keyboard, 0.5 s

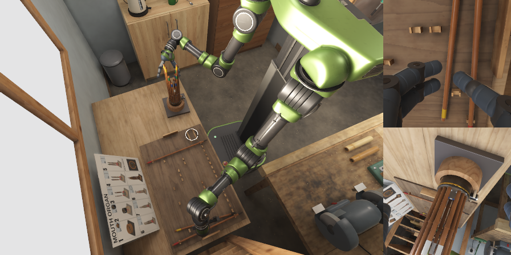R -153 974 871, 1 73 -68, 82 39 43, 126, tips 0 -75 146, 12 74 147, -12 74 147. L 39 1075 -1, -2 100 7, 26 7 -96, 13, tips 0 16 145, 12 -14 147, -12 -14 146. Base. Camera 1911, 0 90 45, 100 0 0

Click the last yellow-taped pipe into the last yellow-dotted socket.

L> f12
